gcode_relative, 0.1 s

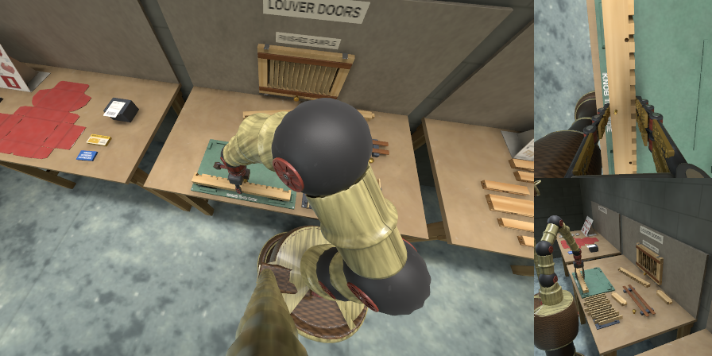R 313 380 64, 0 3 -100, 100 0 0, 47. Base. Head 11 66. Camera 33 208 846, 40 7 -91, 19 -98 0

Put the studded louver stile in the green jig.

G91 G1 X0.2 Y-0.4 Z-2.1 A0.0 B0.0 C0.0 S37.8
